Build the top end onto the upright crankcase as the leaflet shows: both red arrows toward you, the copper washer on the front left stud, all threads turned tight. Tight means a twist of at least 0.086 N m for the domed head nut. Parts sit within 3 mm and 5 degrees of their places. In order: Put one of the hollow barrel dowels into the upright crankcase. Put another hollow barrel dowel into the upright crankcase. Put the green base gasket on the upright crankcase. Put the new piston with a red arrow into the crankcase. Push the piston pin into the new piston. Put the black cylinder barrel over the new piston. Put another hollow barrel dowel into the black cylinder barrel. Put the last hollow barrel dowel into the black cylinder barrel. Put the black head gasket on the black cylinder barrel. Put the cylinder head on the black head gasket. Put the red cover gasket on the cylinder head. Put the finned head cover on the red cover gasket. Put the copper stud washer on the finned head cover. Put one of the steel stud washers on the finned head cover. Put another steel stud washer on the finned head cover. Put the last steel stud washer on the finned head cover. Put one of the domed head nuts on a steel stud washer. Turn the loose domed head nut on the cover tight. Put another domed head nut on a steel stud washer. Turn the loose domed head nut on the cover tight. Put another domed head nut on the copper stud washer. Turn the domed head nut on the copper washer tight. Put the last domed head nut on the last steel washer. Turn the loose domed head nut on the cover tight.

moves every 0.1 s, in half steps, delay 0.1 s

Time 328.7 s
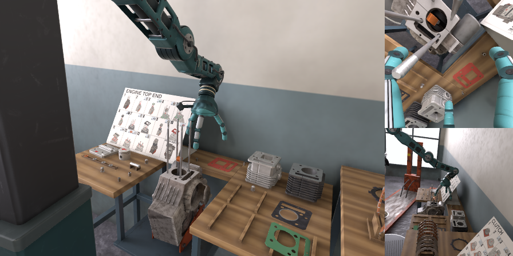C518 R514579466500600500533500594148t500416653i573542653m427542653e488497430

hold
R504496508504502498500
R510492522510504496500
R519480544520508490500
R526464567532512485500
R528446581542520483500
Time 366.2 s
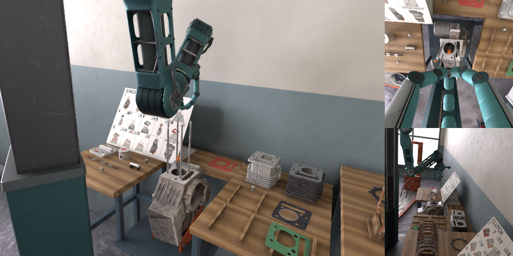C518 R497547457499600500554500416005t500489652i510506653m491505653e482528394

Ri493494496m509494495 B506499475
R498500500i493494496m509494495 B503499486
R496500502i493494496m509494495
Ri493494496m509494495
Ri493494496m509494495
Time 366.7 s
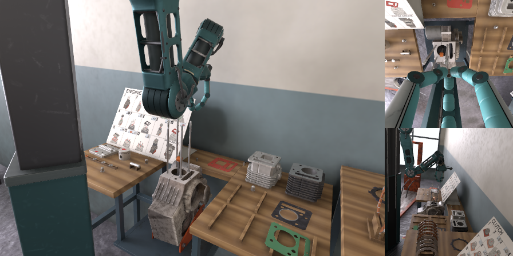C518 R503547455499600500548500412005t500489652i510506653m491505653e486528394

Ri493494496m509494495
Ri493494496m509494495
Ri493494496m509494495
Ri493494496m508494495
Ri493494496m508494495
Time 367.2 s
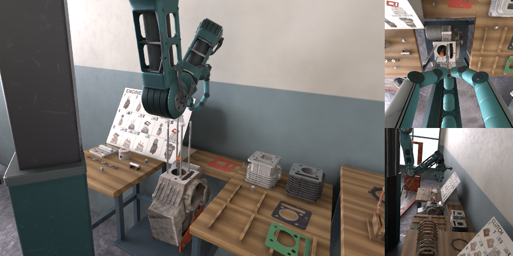C518 R503547455499600500548500413005t500489652i510506653m491505653e486528394

Ri493494496m509494495
Ri493494496m509494495
Ri493494496m508494495 B500500500
R498508500i493494496m508494495
R496518502500498500500i493494496m508494495
R494528502i493494496m508494495
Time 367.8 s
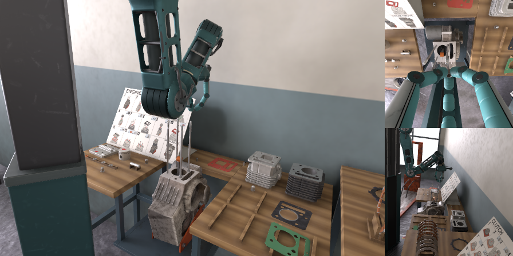C518 R503548455499600500549500413005t500489652i510506653m491505653e485528393

R494532502i493494496m508494495
R494528500500498498500i493493495m508494495
R496520500i493493495m508494495
R498512500i493493496m508494495
Ri493494496m508494495
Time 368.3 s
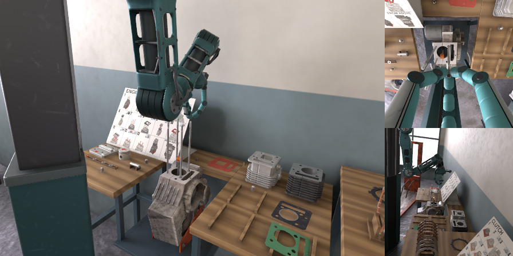C518 R502555456500600500550500413005t500489652i510506653m491505653e483529390

Ri493494496m508494495
Ri493493495m508494495
Ri493493495m508494495
R500502500i493493496m508494495
R500508500i493494496m508494495
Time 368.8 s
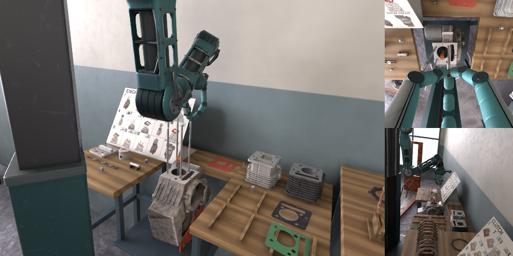C518 R502555456500600500550500413005t500489652i510506652m491505653e483529390

R500514500500500502500i493494496m508494495
R500520500i493493495m508494495
R502530500500500512500i493493495m508494495
R504542500501498524500i493493495m508494495
R508552500501498540500i493493496m508494495
